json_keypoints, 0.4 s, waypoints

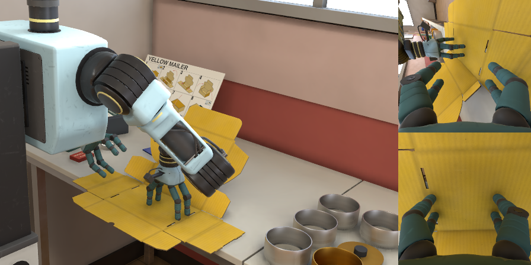R 391 -62 796, -1 0 -100, 1 100 0, 99, tips 19 -58 132, 19 57 132, -19 59 131, -19 -59 131. L 370 156 873, 15 -86 -49, -7 48 -87, 81, tips 19 49 131, 19 -49 132, -19 -49 132, -19 48 131. Base. Camera -592 -978 1520, 72 60 -35, 65 -76 6
{"right": {"points": [391.3, -62.1, 916.0, 389.8, -121.3, 796.0, 391.5, -2.7, 796.0], "thumb": [18.8, -57.5, 131.8], "index": [18.6, 57.3, 131.8], "middle": [-18.6, 59.1, 131.2], "ring": [-18.6, -59.0, 130.9]}, "left": {"points": [352.3, 259.4, 931.3, 366.4, 180.8, 828.4, 373.9, 131.8, 916.7], "thumb": [18.5, 48.7, 131.1], "index": [18.6, -48.8, 131.5], "middle": [-18.6, -48.8, 131.5], "ring": [-18.6, 48.4, 131.1]}, "base": [0.0, 0.0, 0.000]}

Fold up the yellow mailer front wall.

{"right": {"points": [401.0, -63.0, 925.9, 400.4, -121.5, 805.9, 401.6, -4.6, 805.9], "thumb": [19.2, -58.4, 130.9], "index": [18.6, 56.7, 131.6], "middle": [-18.6, 58.4, 130.7], "ring": [-18.6, -59.6, 131.2]}, "left": {"points": [226.3, 309.1, 884.9, 263.9, 213.3, 805.1, 272.5, 188.7, 903.0], "thumb": [18.6, 48.5, 131.2], "index": [18.6, -49.0, 131.5], "middle": [-18.6, -49.0, 131.5], "ring": [-18.6, 47.8, 131.1]}, "base": [0.1, 0.2, 0.000]}
